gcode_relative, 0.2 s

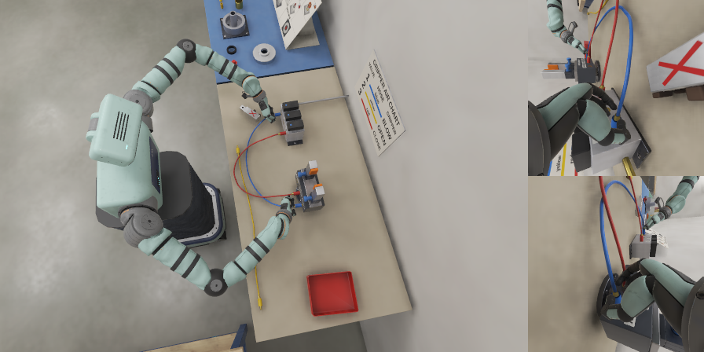R 620 -204 48, 62 0 -78, 0 100 0, 12, tips 15 22 91, 15 56 91, 6 36 61. L 619 250 46, 61 0 -79, 0 100 0, 12, tips 14 -21 91, 14 -57 92, 6 -37 62. Base. Camera 445 -431 1227, 6 31 -95, 98 -18 0

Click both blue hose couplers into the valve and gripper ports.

T1 G91 G1 X0.0 Y0.0 Z0.0 A0.0 B0.0 C0.0 S7.3
T1 M100 (thumb) -0.9 4.2 0.1
T1 M100 (index) 0.4 -3.9 -0.1
T2 G91 G1 X-0.7 Y-0.2 Z-0.1 A0.0 B0.0 C0.0 S7.8
T2 M100 (thumb) -0.3 -4.1 0.0
T2 M100 (index) -0.4 4.7 0.0
